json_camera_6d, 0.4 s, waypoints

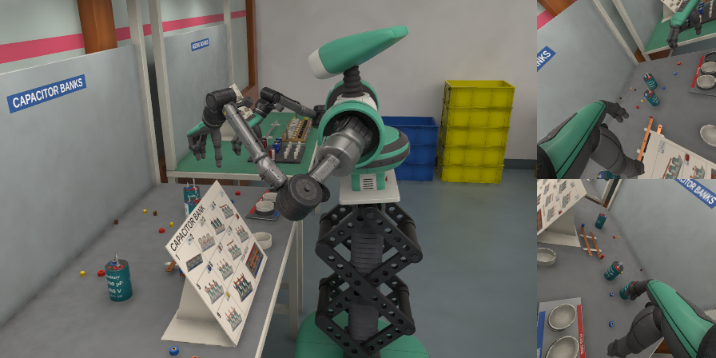R -74 -114 1839, 1 93 36, -86 19 -47, 86, tips 15 -4 124, 24 97 125, 6 97 125, -10 40 66, -21 39 60. L -174 -59 1407, 2 93 36, 64 26 -72, 79, tips 15 0 125, 23 -94 125, 6 -94 126, -10 -40 66, -22 -39 59. Base. Camera 784, -3 -93 -36
{"right": {"position": [-0.074, -0.114, 1.839], "rotation": [0.503, 0.302, -0.810, -0.864, 0.189, -0.466], "gripper": 0.086, "thumb": [0.015, -0.004, 0.124], "index": [0.024, 0.097, 0.125], "middle": [0.006, 0.097, 0.125], "ring": [-0.010, 0.040, 0.066], "little": [-0.021, 0.039, 0.060]}, "left": {"position": [-0.174, -0.059, 1.407], "rotation": [0.767, -0.251, 0.590, 0.641, 0.264, -0.721], "gripper": 0.079, "thumb": [0.015, 0.000, 0.125], "index": [0.023, -0.094, 0.125], "middle": [0.006, -0.094, 0.126], "ring": [-0.010, -0.040, 0.066], "little": [-0.022, -0.039, 0.059]}, "base": [0.000, 0.000, 0.000]}

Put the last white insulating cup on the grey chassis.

{"right": {"position": [-0.057, -0.007, 1.734], "rotation": [0.503, 0.295, -0.813, -0.864, 0.191, -0.465], "gripper": 0.086, "thumb": [0.015, -0.004, 0.125], "index": [0.024, 0.097, 0.125], "middle": [0.006, 0.097, 0.125], "ring": [-0.010, 0.040, 0.065], "little": [-0.021, 0.039, 0.059]}, "left": {"position": [-0.174, -0.059, 1.407], "rotation": [0.767, -0.251, 0.590, 0.641, 0.265, -0.721], "gripper": 0.079, "thumb": [0.015, 0.001, 0.125], "index": [0.023, -0.094, 0.125], "middle": [0.006, -0.094, 0.126], "ring": [-0.010, -0.040, 0.066], "little": [-0.022, -0.039, 0.060]}, "base": [0.000, 0.000, 0.000]}
